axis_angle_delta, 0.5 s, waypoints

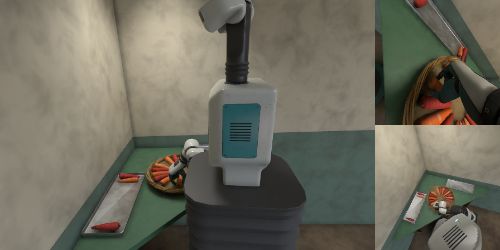R 241 -294 62, -12 -16 -98, 98 12 -14, 14, tips 15 27 124, 15 67 125, 7 45 63, -10 43 56, -22 42 51. Base. Camera 45 610 717, 14 -93 -34, -99 -13 -5

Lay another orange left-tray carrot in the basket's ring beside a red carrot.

position: 0.0 0.0 -0.6; rotation: 0.91 -0.11 -0.41 0.1; gripper: 1.8; thumb: 0.0 -0.3 0.0; index: 0.0 0.3 0.0; middle: 0.0 0.0 0.1; ring: 0.0 0.0 0.0; little: 0.1 0.0 0.1
base: 0.0 0.0 0.0
